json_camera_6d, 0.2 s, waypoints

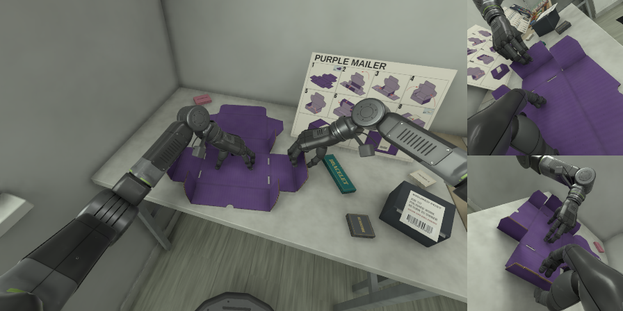R 216 24 630, -4 66 75, -98 -18 10, 26, tips 15 26 124, 24 67 125, 6 67 125, -10 40 66, -22 39 59. L 2 35 679, 3 66 75, -100 4 0, 96, tips 15 10 124, 24 -102 125, 7 -101 125, -10 -40 66, -21 -39 59. Base. Head 3 44. Camera 544, 0 -67 -74
{"right": {"position": [0.216, 0.024, 0.630], "rotation": [-0.196, 0.730, -0.655, -0.980, -0.176, 0.097], "gripper": 0.026, "thumb": [0.015, 0.026, 0.124], "index": [0.024, 0.067, 0.125], "middle": [0.006, 0.067, 0.125], "ring": [-0.010, 0.040, 0.066], "little": [-0.022, 0.039, 0.059]}, "left": {"position": [0.002, 0.035, 0.679], "rotation": [0.032, 0.749, -0.662, -0.999, 0.044, 0.002], "gripper": 0.096, "thumb": [0.015, 0.010, 0.124], "index": [0.024, -0.102, 0.125], "middle": [0.007, -0.101, 0.125], "ring": [-0.010, -0.040, 0.066], "little": [-0.021, -0.039, 0.059]}, "base": [0.000, 0.000, 0.000], "head": [0.052, 0.768]}

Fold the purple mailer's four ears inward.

{"right": {"position": [0.216, 0.023, 0.630], "rotation": [-0.199, 0.727, -0.657, -0.979, -0.181, 0.097], "gripper": 0.026, "thumb": [0.015, 0.026, 0.124], "index": [0.023, 0.068, 0.126], "middle": [0.006, 0.067, 0.126], "ring": [-0.010, 0.040, 0.065], "little": [-0.021, 0.039, 0.059]}, "left": {"position": [0.001, 0.041, 0.685], "rotation": [0.035, 0.744, -0.668, -0.999, 0.038, -0.009], "gripper": 0.095, "thumb": [0.014, 0.006, 0.125], "index": [0.024, -0.103, 0.126], "middle": [0.006, -0.104, 0.126], "ring": [-0.010, -0.040, 0.066], "little": [-0.020, -0.039, 0.059]}, "base": [0.000, 0.000, 0.000], "head": [0.053, 0.768]}
